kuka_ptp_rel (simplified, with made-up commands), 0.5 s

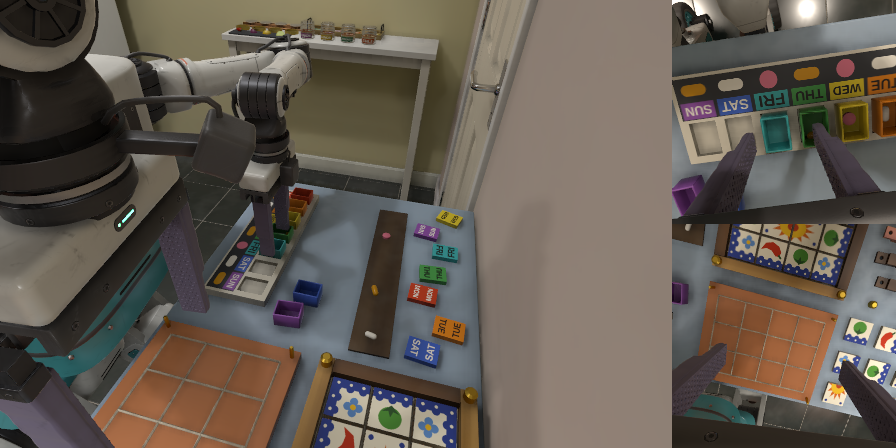R joints 123 52 -82 118 -55 108 -107, 318 -209 224, 0 0 -100, 0 -100 0, 128. L joints 90 49 -80 136 -83 97 82, 301 165 47, 0 0 -100, 10 99 0, 65. Torso joints 240. Base. Camera 474 -357 504, -9 78 -62, 99 14 3

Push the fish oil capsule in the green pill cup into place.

L: PTP_REL {A1 -1.87, A2 0.22, A3 -1.45, A4 0.33, A5 -2.90, A6 -1.11, A7 -0.18}
